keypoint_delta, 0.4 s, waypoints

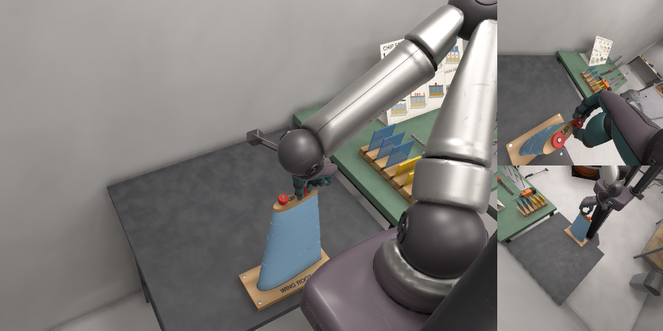R 148 674 603, -2 100 0, 52 1 85, 11, tips 12 32 124, 24 57 125, 5 59 125, -10 41 58, -21 40 53. Base. Camera 1041, 3 71 71, 100 -4 0

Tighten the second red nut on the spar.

R498499499499501526506501478t506522493i498491496m500491496r499501499l500501498 B500500500
